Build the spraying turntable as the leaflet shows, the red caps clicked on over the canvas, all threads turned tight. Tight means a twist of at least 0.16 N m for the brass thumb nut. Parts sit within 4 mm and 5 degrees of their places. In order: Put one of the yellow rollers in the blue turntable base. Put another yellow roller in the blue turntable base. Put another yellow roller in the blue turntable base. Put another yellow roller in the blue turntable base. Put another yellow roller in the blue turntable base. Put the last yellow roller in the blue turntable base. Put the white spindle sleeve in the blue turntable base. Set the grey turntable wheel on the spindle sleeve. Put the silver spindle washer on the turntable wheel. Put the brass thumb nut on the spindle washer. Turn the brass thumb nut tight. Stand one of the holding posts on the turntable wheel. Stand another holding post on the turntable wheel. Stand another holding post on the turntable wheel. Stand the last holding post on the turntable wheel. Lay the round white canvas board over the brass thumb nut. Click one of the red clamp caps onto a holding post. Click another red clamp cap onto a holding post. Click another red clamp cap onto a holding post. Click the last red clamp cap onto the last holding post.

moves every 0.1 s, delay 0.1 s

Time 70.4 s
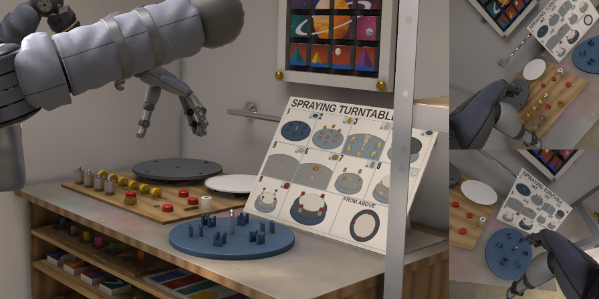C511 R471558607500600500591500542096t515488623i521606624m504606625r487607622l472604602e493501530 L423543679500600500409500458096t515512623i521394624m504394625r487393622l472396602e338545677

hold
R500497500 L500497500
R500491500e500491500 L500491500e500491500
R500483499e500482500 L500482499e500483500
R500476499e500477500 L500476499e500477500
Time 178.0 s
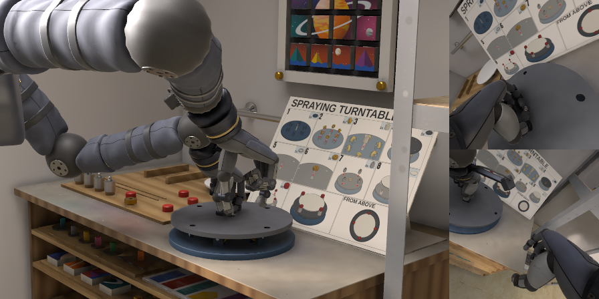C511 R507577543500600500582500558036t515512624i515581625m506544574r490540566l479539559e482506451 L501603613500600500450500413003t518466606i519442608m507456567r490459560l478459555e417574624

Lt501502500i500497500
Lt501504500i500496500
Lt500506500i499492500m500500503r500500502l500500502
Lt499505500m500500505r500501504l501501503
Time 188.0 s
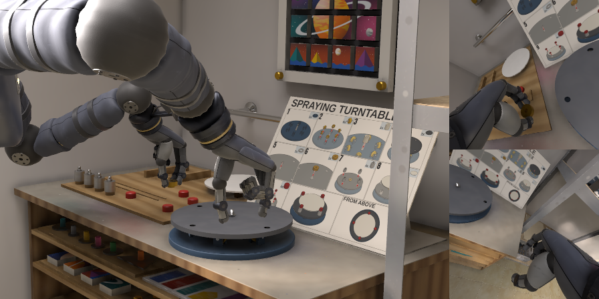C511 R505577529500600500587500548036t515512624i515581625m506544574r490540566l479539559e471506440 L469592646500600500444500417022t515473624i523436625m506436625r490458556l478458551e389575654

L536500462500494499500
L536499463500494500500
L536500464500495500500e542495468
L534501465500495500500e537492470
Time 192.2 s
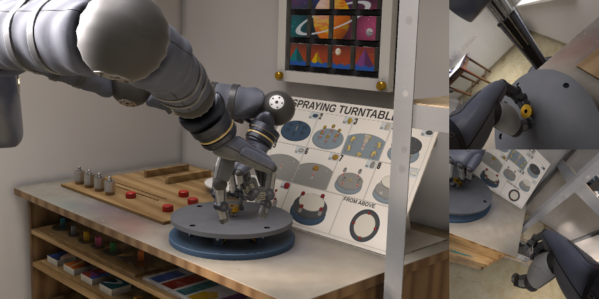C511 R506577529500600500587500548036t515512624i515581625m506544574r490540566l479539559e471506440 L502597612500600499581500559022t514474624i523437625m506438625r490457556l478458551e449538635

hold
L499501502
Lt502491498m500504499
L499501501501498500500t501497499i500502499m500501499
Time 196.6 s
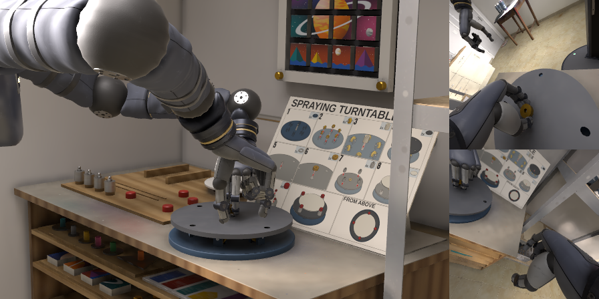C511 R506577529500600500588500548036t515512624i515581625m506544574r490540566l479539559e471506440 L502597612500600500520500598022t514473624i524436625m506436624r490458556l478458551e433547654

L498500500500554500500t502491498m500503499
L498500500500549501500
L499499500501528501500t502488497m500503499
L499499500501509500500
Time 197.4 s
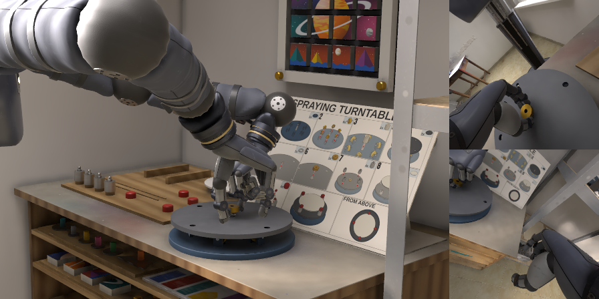C511 R506577529500600500587500548036t515512624i515581625m506544574r490540566l479539559e471506440 L502597611500600499582501557023t515474624i524437626m506436624r490457556l478458551e450537634

hold
hold
hold
L499500500501498499500t501490498i499504499m500502499
L499500500501492499500t500496500i500501500m500501500
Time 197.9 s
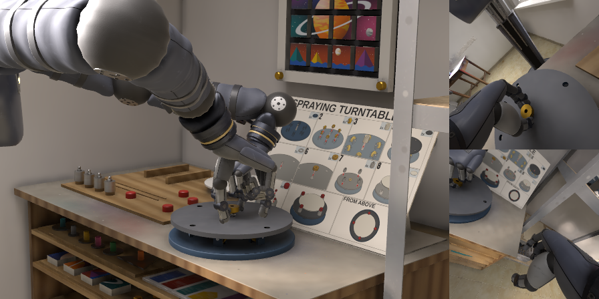C511 R506577529500600500587500548036t515512624i515581625m506544574r490540566l479539559e471506440 L502597611499600499582501557023t515474624i524437626m506436624r490457556l478458551e450537634

L499500500500474499500t500501500i500499500m500499500
L500501501500456500500t501502500i500498500m500498500
L500501502500448500500t501502500i500497500m500496500
L500500501500446500500t501503500i500496500m500495500e459522542
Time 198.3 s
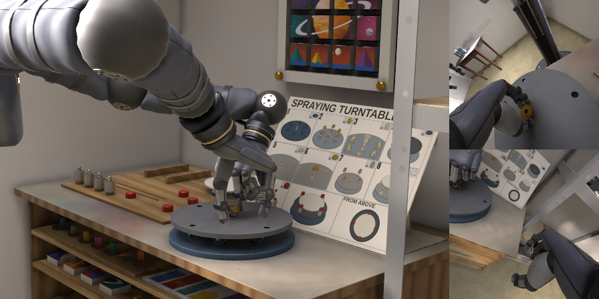C511 R506577529500600500587500548036t515512624i515581625m506544574r490540566l479539559e471506440 L502597611500600500565500576025t514476625i524436626m506436625r490457556l478458551e444542642

L500499501500445499500
L500499500500445499500t500500499i500496500r500502504l500502504
L500499500499447499500t500499500m500498501l500501503
L501499500499448499500r500502507l501502506
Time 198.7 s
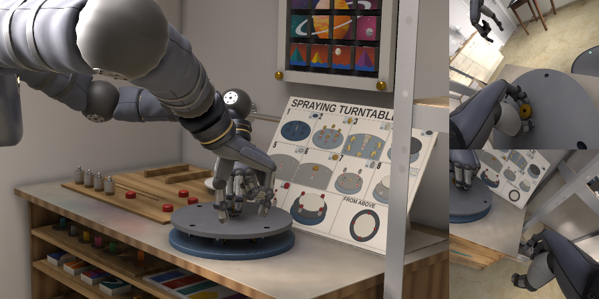C511 R506577529500600500587500548036t515512624i515581625m506544574r490540566l479539559e471506440 L502598612499600501480499598033t515479624i524431626m506431625r490457557l478459551e426550658

L500499500499450499500r500501504l500500503e469523504
L500499500500451499500r500500504l500500503
L500500501500451500500r500500502l500500502e483523489
L500499501500450499500r500500502
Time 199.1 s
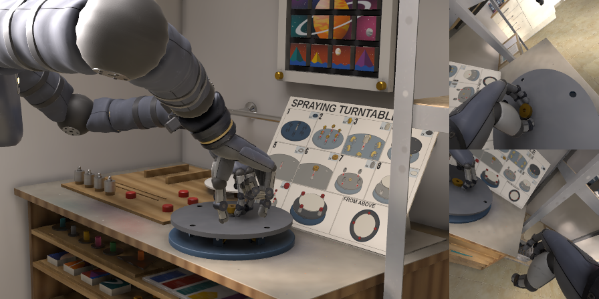C511 R505577529500600500587500548036t515512624i515581625m506544574r490540566l479539559e471506440 L502597612499600500418499557033t515478625i524429626m506430625r490459563l478460557e413559661

L500500500500448500500r500500502
L500500500501447500500l501500501
L500500500501447500500r500501501
L500499499501447500500t500498500i500502500m500501500l501501501
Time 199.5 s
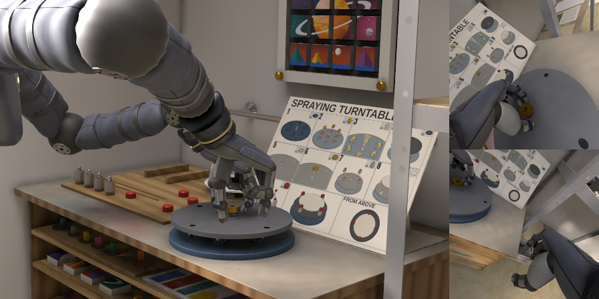C511 R505577529500600500587500548036t515512624i515581625m506544574r490540566l479539559e471505440 L502597612500600499400500493033t515478625i524429626m506430625r490459565l478460558e412569651

L500500499501446501500t500494500i500507500m500505500
L499500500501447501500e527503453
L499500499501462501500t500495500i500507500m500505500
L499500499501484501500t500499500i500501500m500505500
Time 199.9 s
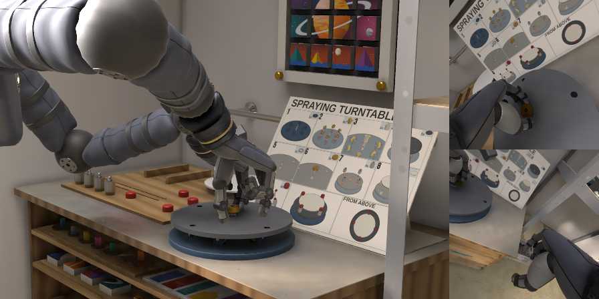C511 R506577529500600500587500548036t515512624i515581625m506544574r490540566l479539559e471505440 L502597612500600499444500417025t515474625i524434626m506433625r490460566l479461559e421573631

Li499501499m500505500
L500500500500502500500t502495499i499505499m500501499
L500500500500516500500t502490498i499508498m500502498r500499498l500499499
L500500500500537500500t501489497m500502498r500500497l500500497
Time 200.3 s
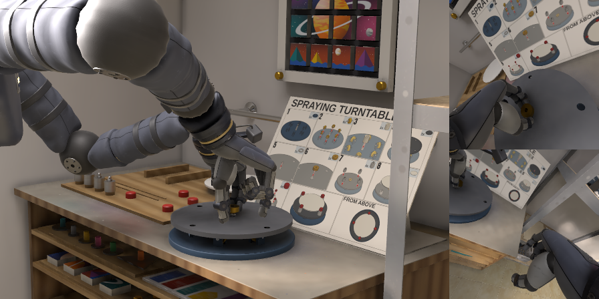C511 R506577529500600500587500548036t515512624i515581625m506544574r490540566l479539559e471505440 L502597612500600500455500411023t514474625i524435626m506436626r490460566l479461559e423573627

L500500500500549500500m500503499r500500497e477495545
L500500500500553500500r500500497l501500497
L500500500499553500500i499508498r500500497
L500500499499553500500t501489498m500504499r500500497l501499498
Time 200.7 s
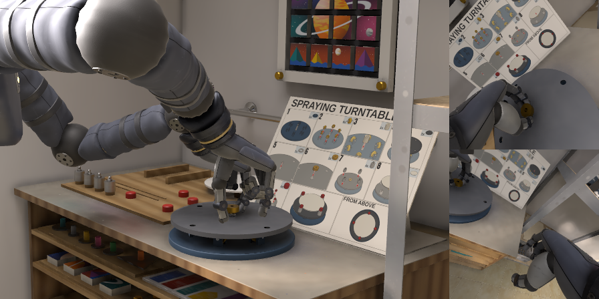C511 R505577529500600500587500548036t515512624i515581625m506544574r490540566l479539559e471505440 L502597612500600501410500457022t514472624i524435626m506436625r490460563l479461556e415571644

L500500499499552500500t501488497i498509497m500504498r500500497l500500498
L499500499499551500500m500505498l500500498
L499500499499550500500r500499497l500500498
L499500498499550500500l500499498e516473515
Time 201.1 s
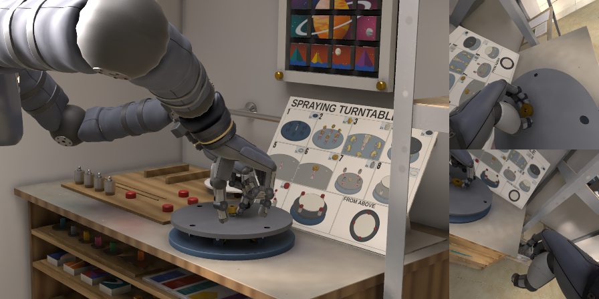C511 R506577529500600500587500548036t515512624i515581625m506544574r490540566l479539559e471505440 L502597612500600501406500534021t514472624i524435626m506436625r490460559l479461554e411562659

L499500498499549500500e525467512
L499500499500549501500t503488497i499509498r499499499l500499499
L499500499500551501500
L499500499499552501500
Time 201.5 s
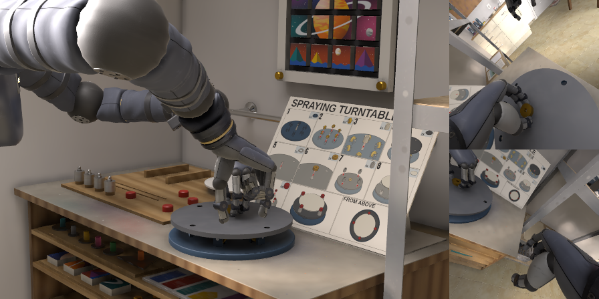C511 R506577529500600500587500548036t515512624i515581625m506544574r490540566l479539559e471506440 L502597612500600501454499589021t513472624i524436626m506436625r490459557l479460552e421550663

L499500499499553500500r500499499l500499499
L498500499500554500500
L498500499501554500500
L498500500501553500500
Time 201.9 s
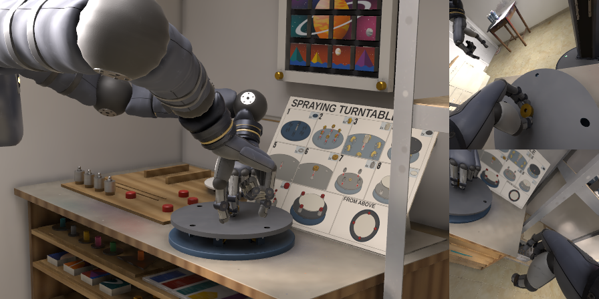C511 R506577529500600500588500548036t515512624i515581625m506544574r490540566l479539559e471506440 L502597612500600499532501595021t513473624i524436626m506437625r490458556l478458551e438544650

L498500500500546500500
L498499500500527500500
L499499501501509500500i499507498m500502499r500499500
L499500501
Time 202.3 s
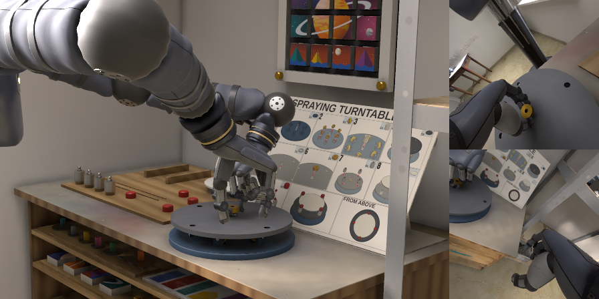C511 R506577529500600500588500548036t515512624i515581625m506544574r490540566l479539559e471506440 L502597611500600499580501560021t514474625i524437626m506438625r490458556l478458551e449537635

hold
L499500500501499500500t501491498i500504499m500501500
L499500500501497500500t501498500i500501500
L499500500501490500500t500501500i500499500m500499500e496501510
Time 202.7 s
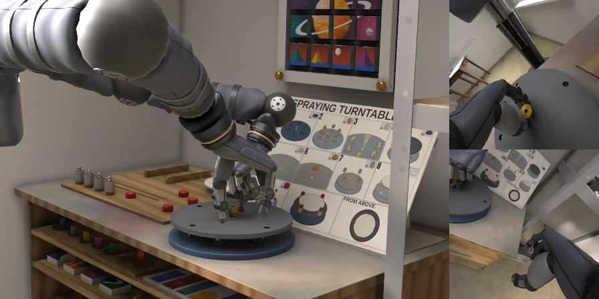C511 R506577529500600500587500548036t515512624i515581625m506544574r490540566l479539559e471506440 L502597611500600499582501557022t514474625i524437626m506438625r490457556l478458551e450537634

L500500501501471500500t500502500i500497500m500497500
L500500501500454499500t501503500i500496500m500496500
L500501502500447499500t502504500i500493500m500494500r500501501l500500501
L500500502500446500500m500495500r500502503l500501503e459519543
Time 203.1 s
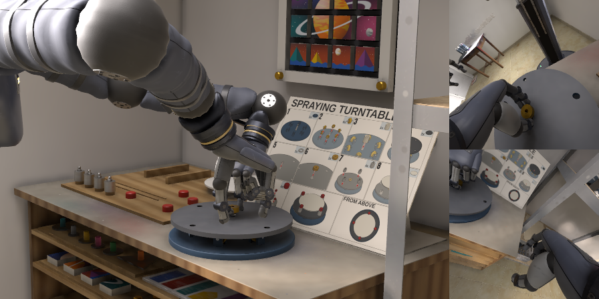C511 R506577529500600500587500548036t515512624i515581625m506544574r490540566l479539559e471506440 L502597611500600500554500584028t513477625i524434626m506435625r490457556l478458551e443541644

L500500501500445500500t501499499r500503504l501503504
L500499500500446499500t500498500r500501506l500501504
L500499500499447499500t500498500m500499501l500501502
L500499500499448499500r500501503l500500502e465520513
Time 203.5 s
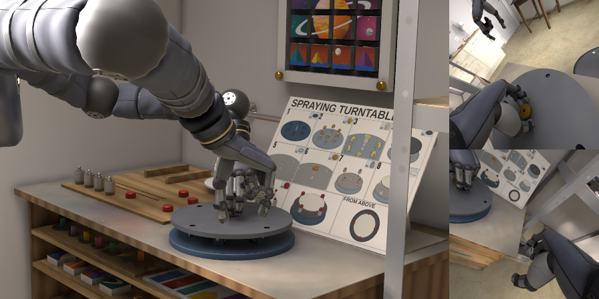C511 R506577529500600500587500548036t515512624i515581625m506544574r490540566l479539559e471506440 L502598612499600501476499597034t515478624i524429626m506430625r490460561l478461555e426548660

L500500499499450499500m500499500r500500502e468535494
L501499500500449499500r500500502l501500502e474537484
L501499501501448500500r500500502
L501499500501447499500r500500502l500500502
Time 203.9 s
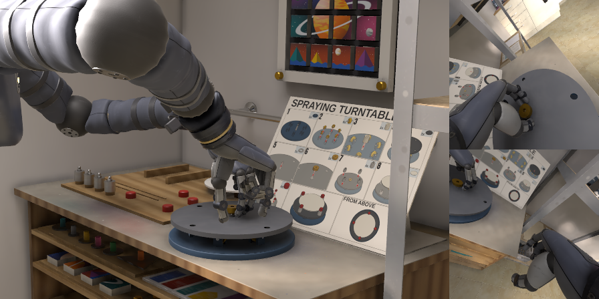C511 R506577529500600500587500548036t515512624i515581625m506544574r490540566l479539559e471505440 L502598612499600499421500561034t515478625i524429626m506429625r490460564l478461556e412560660

L501500501501446499500l500500502
L500500501500446500500
L500499500501447500500
L500499499501447500500t500495500i500506500m500504500e523511457
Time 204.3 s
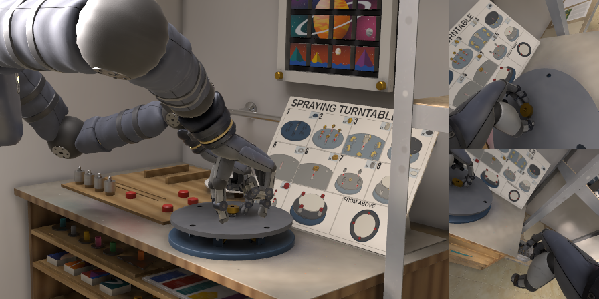C511 R505577529500600500587500548036t515512624i515581625m506544574r490540566l479539559e471505440 L502598612500600499403499475034t515478625i524429626m506429625r490460566l478461559e412570648

L500500500501446500500t500494500i500507500m500505500
L500499500501450501500t500494500i500507499e526500457
L499499499501470501500t500500499i500507499m500505500
Li499502499m500505500
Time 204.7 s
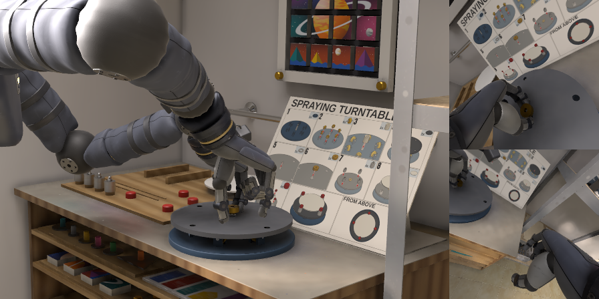C511 R506577529500600500587500548036t515512624i515581625m506544574r490540566l479539559e471506440 L502597612501600499449499414025t515474625i524434626m506433625r490460566l478461559e422573630

L499500500501501501500t501496499i499503499m500501499
L499500500500506501500t501491499i498505499m500502499r500500498l500500499
L499500500500524500500t501487497i499507498m500504498r500500497l501500497
L500500500500543500500
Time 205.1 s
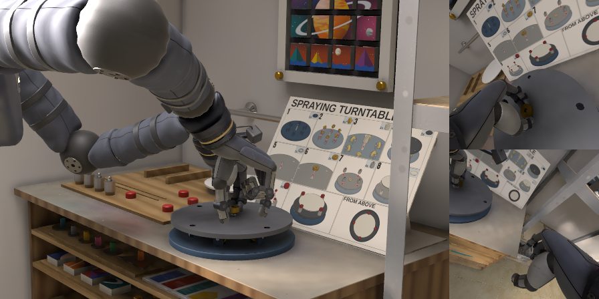C511 R506577529500600500587500548036t515512624i515581625m506544574r490540566l479539559e471505440 L502597612500600500455500411024t515474624i524435626m506435625r490460566l478461559e423573628

L500500500500552500500t500488497i499508498m500505498r500500497l501499497e477493548
L500500500500554500500r500500497
L500500500500554500500r500500497l500500498
L500500500499554500500r500500497l500500498
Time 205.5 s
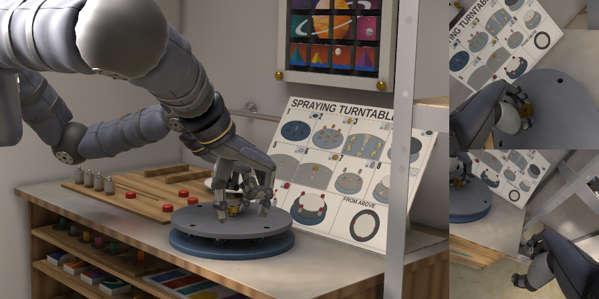C511 R505577529500600500587500548036t515512624i515581625m506544574r490540566l479539559e471506440 L502598612500600500411500454022t515472624i525436626m506435625r490460562l479460556e414570646

L499500500499553500500
L499500500499552500500r500499497l500499498
L500500499499551500500
L500500499499550499500e519470514
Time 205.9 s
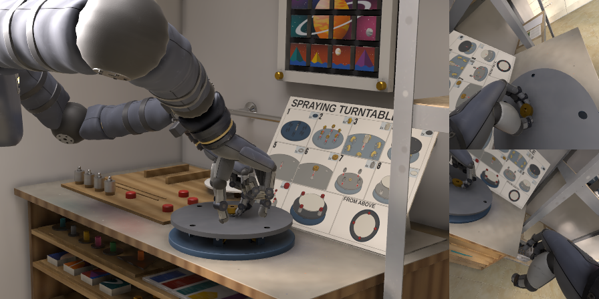C511 R506577529500600500587500548036t515512624i515581625m506544574r490540566l479539559e471506440 L502598612499600501409499541022t515472624i525436626m506434625r490460559l479460553e412561660

L500500499499549499500r499499499l500499499e526467509
L500500500499549500500
L500500500500551500500
L500500499500553500500r500499499l500500499
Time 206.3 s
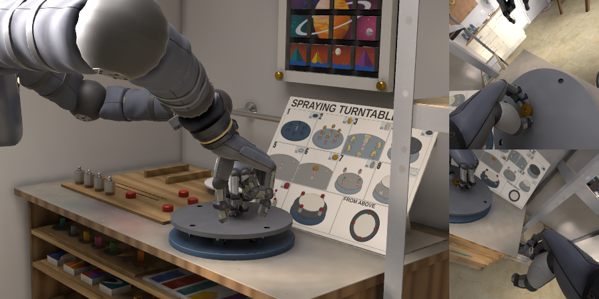C511 R505577529500600500587500548036t515512624i515581625m506544574r490540566l479539559e471506440 L502598612500600501452500588022t514472624i524436626m506435625r490459557l478459552e422549662

L500500499500553500500t501490498i499506498m500504499
L499500499500553500500t501489497r500499499
L499500499500554500500t501488497
L499500499500554500500
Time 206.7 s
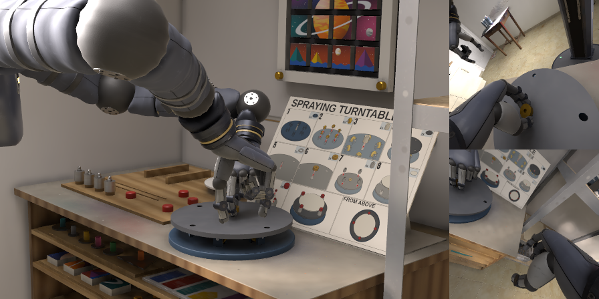C511 R506577529500600500587500548036t515512624i515581625m506544574r490540566l479539559e471506440 L502598612500600500539500592022t515473624i525437625m506435625r490458556l478458551e439543648

L499499499500539500500
L499499499501518500500
hold
hold
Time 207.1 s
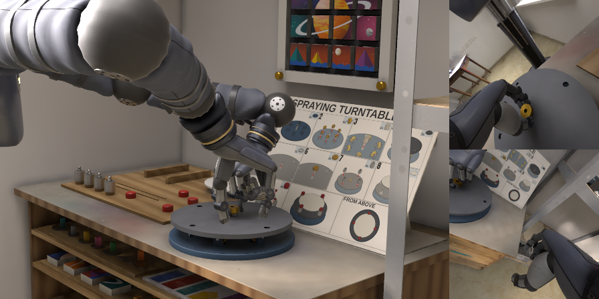C511 R506577529500600500587500548036t515512624i515581625m506544574r490540566l479539559e471506440 L502598612500600499581501559022t515473624i525437625m506435625r490457556l478458551e449537635

L499499500500500500500
hold
hold
hold
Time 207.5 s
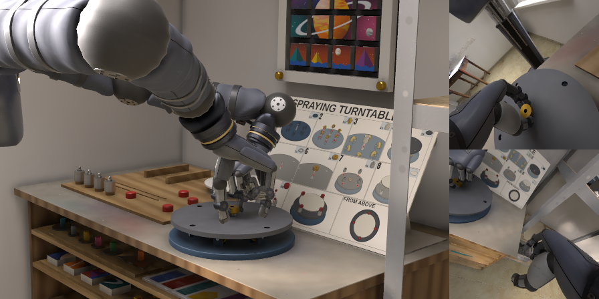C511 R506577529500600500587500548036t515512624i515581625m506544574r490540566l479539559e471506440 L502597612500600499582501557022t515473624i525437625m506435625r490457556l478458551e450537634

hold
L499500499501498500500t500493498i499503499m500502499
L500500499501492500500t500499500i500501500m500501500
L500500499501474500500t500501500i500498500m500498500
L500500500501456499500t500502500i500497500m500497500
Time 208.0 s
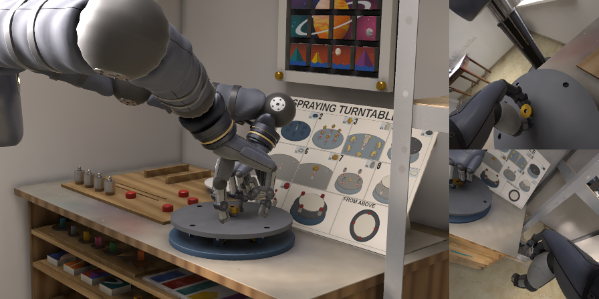C511 R506577529500600500587500548036t515512624i515581625m506544574r490540566l479539559e471506440 L502598612499600500579501561023t515474624i525437625m506435625r490457556l478458551e449537635

L500500501500448499500t500503500i500496500m500496500
L500500501499447500500t501503500i500496500m500496500e460521542
L500500501500447500500t501503500
L500500500500446500500t500501500i500497500r500502503l500501501
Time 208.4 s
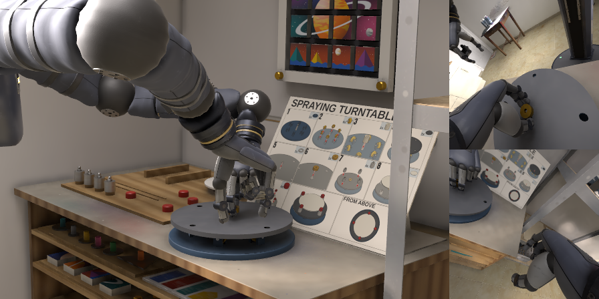C511 R506577529500600500587500548036t515512624i515581625m506544574r490540566l479539559e471506440 L502598612500600500520500598031t515477625i525432625m506431625r490457556l478458551e435546652

L500500500500447499500t500499500i499498500m500499500r500502506l501502505
L499500500500449499500t500499500r500502506l500501504e463519516
L500500500499450499500r500500503l500501503e468524504
L500500500500451499500r500500502l501502503
